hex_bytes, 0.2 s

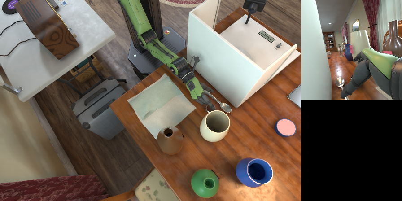R 166 915 353, 74 58 -34, -8 -42 -90, 72, tips 15 -12 123, 15 105 124, 6 43 75, -10 40 66. Camera 983, -13 92 37, 99 14 0

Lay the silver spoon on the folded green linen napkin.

7FB7F87FA800800800400800800800800800800800800800800800800
